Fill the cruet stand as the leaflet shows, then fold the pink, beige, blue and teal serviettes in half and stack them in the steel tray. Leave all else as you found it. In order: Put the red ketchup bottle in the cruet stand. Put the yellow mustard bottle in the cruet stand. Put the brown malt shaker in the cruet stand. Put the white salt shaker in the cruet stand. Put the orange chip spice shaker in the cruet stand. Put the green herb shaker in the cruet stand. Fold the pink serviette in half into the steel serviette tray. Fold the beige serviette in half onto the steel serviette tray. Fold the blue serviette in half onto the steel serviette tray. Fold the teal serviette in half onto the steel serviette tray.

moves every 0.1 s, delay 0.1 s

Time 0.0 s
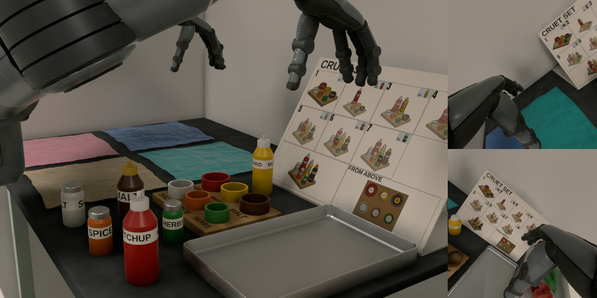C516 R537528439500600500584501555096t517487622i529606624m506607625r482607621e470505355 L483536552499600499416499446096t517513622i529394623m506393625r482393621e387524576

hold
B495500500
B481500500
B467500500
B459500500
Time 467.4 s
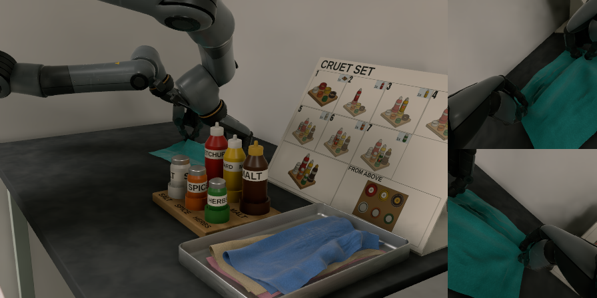C516 R502593539499600499580501559000t516550621i525565624m506545563r486543557e486498447 L475586578499600499412499452000t517454621i525442623m506455563r486457556e365543552

R498495499
R498493499
R498491499
R497491498
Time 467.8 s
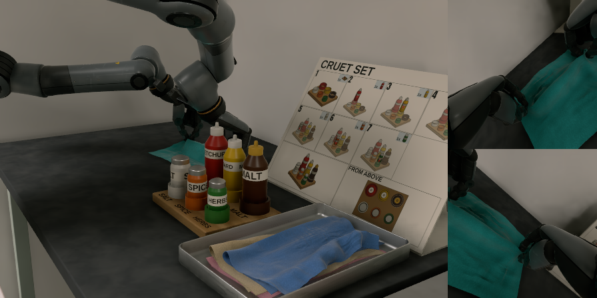C516 R501590538499600500580501560000t516550621i525565624m506545563r486543557e487496446 L475586578499600499412499452000t517454621i525442623m506455563r486457556e365543552

R498491498
R498492499
R499495499
hold
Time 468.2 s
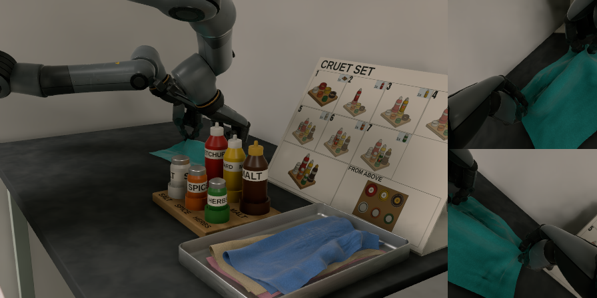C516 R500587538500600500580501560000t516550621i525565624m506545563r486543557e488494445 L475586578499600499412499452000t517454621i525442623m506455563r486457556e365543552

hold
R500497500 L500497500
R500494500 L500494500
R500490500 L500490500
R499487500 L499487500
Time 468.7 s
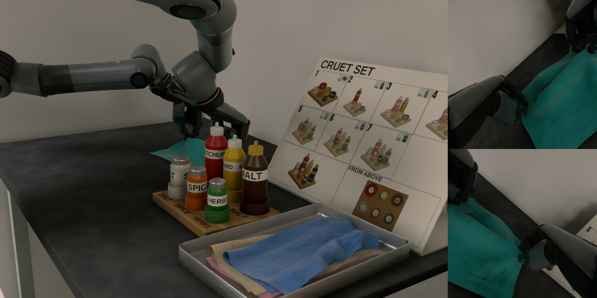C516 R500585538499600499580501559000t516550621i525565624m506545563r486543557e488493445 L475584578499600499412499452000t517454621i525442623m506455563r486457556e365543553

R499483500 L499483500
R500480500 L500480500
R500477499 L500478501
R499476499 L500476501
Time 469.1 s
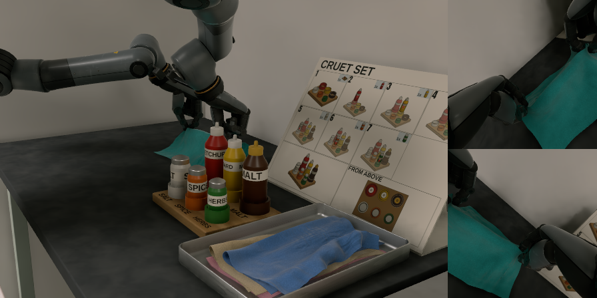C516 R500578537500600499580501559000t516550621i525565624m506545563r486543557e489488443 L475576578499600499412499452000t517454621i525442623m506455563r486457556e366542554

R499475500 L500474500
R498475499500501500500 L500475500500501500500
R498475499501502499500 L500475500500501499500
R497476498 L500475500501502499500
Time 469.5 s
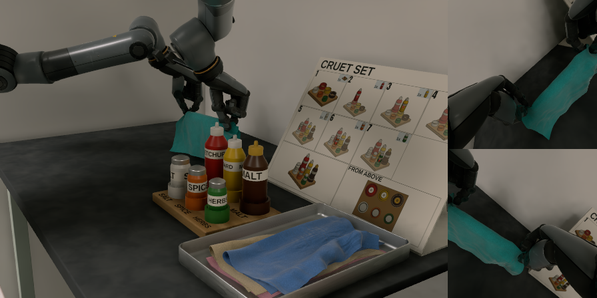C516 R500566537500600500581500558000t516550621i525565624m506545563r486543557e490482440 L475564578500600500412500453000t517454621i525442623m506455563r486457556e367540556

R498475498500501499500 L500475500501502499500
R498476499500502499500 L500476500
R498479499 L500480500500501499500
R498483499500501500500 L500483500
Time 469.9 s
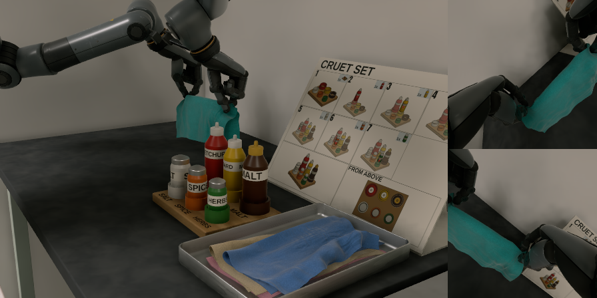C516 R499556537502600501582498557000t516550621i525565624m506545563r486543557e491477438 L475555578501600501411501455000t517454621i525442623m506455563r486457556e368538559

R498486499500501500500 L500486500500501500500
R498489499501501499500 L500489500
R499493499 L500493500500501500500
R499496500 L500495500
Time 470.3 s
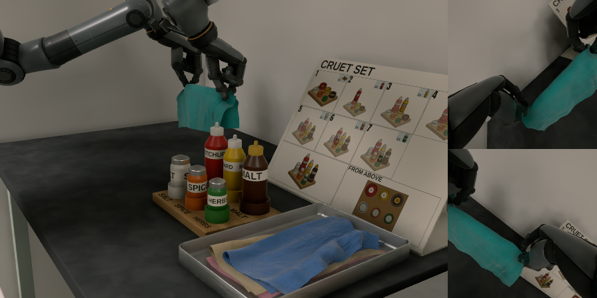C516 R498551536503600502583497556000t516550621i525565624m506545563r486543557e491475437 L475549578502600501410502457000t517454621i525442623m506455563r486457556e369537560

R500498500
hold
R500500500
hold
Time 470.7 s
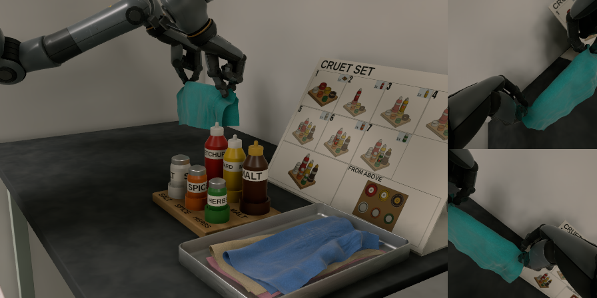C516 R498550536503600501583497556000t516550621i525565624m506545563r486543557e491474437 L475549578502600501410502457000t517454621i525442623m506455563r486457556e369536560

hold
hold
hold
hold
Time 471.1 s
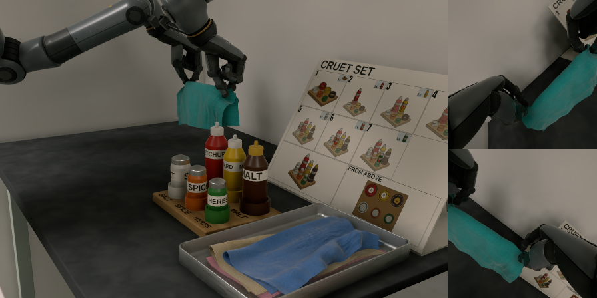C516 R498550536503600501583497556000t516550621i525565624m506545563r486543557e491475437 L475549578502600501410502457000t517454621i525442623m506455563r486457556e369536560

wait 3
R498496499500501500500 L500496500501501499500
R496492498500503499500 L500492499501502499500
R494488497501504499500 L499488499500503499500
R493485496501504499500 L499484499500504498500
